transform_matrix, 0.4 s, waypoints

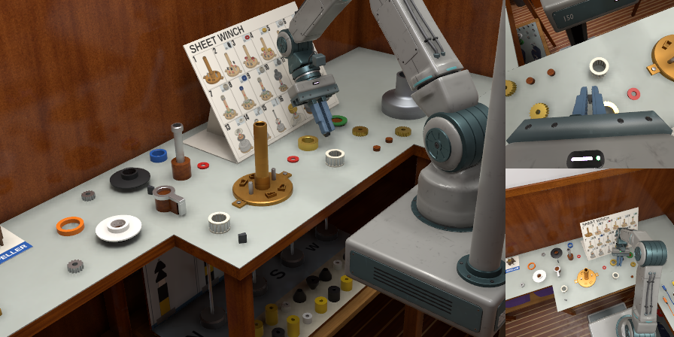R 448 -101 58, -60 20 -78, 32 95 0, 7. Base. Camera -462 1132 806, 60 -64 -49, -74 -67 -4
matrix: -0.736 0.319 -0.598 0.448 0.244 0.948 0.205 -0.101 0.632 0.005 -0.775 0.058; gripper: 0.007
base: 0.000 0.000 0.000

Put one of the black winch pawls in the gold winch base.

matrix: -0.527 0.735 -0.426 0.412 0.562 0.678 0.474 0.037 0.638 0.011 -0.770 0.071; gripper: 0.000
